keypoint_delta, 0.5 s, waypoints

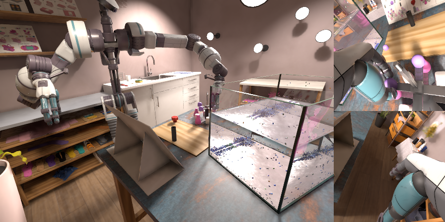R -525 218 643, 0 100 0, 47 0 -88, 119, tips 21 -14 152, 30 130 154, 6 130 155. L 308 346 991, 0 100 0, 33 0 94, 27, tips 22 -34 154, 30 -83 155, 5 -81 154. Camera 470, -2 34 94, 100 7 0

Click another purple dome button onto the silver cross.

R500500500t500500500i500500500m500500500 L499479501501500504498500495t500499500m501498500
